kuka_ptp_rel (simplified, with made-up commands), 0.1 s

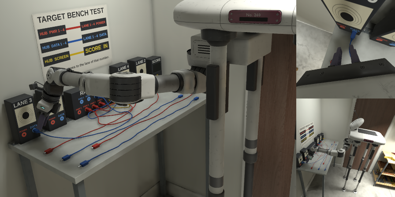R joints -84 100 93 92 -81 -66 -44, 761 389 933, 38 24 -89, 53 -85 0, 25. Torso joints 611. Base. Camera -333 999 1450, 61 -71 -35, -77 -63 -7

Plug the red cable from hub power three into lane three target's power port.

PTP_REL {A1 -0.14, A2 0.84, A3 0.58, A4 0.57, A5 0.40, A6 -1.05, A7 -4.69}
